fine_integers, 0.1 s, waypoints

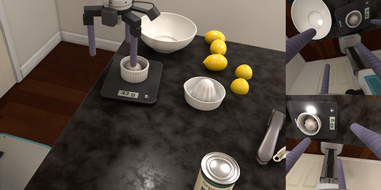R 596 40 172, 1 1 -100, 82 -57 0, 116. L 579 281 298, 0 0 -100, 0 -100 0, 116. Camera 821 -586 602, -17 73 -66, 96 28 6
59576,4014,17154,-27845,-14492,-184,11600,57897,28097,29776,31412,-4,-33,11600

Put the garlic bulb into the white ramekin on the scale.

59280,1828,17539,-27920,-14497,39,11600,57920,28225,29760,31420,-1,-11,11600
